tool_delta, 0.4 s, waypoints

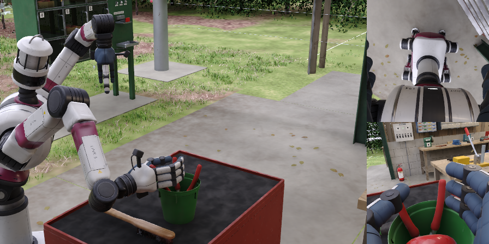R -33 593 1272, 78 -11 61, 62 2 -79, 43, tips 0 -31 145, 23 29 147, 0 29 147, -23 29 147. L -301 501 1808, 0 100 0, 16 0 -99, 126, tips 0 76 145, 23 -74 147, 0 -74 147, -23 -74 147. Camera 777, 0 34 94, 100 1 0

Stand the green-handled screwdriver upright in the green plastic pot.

R541500475499503499499t500500500i500500500m500500500r500500500 L500500500
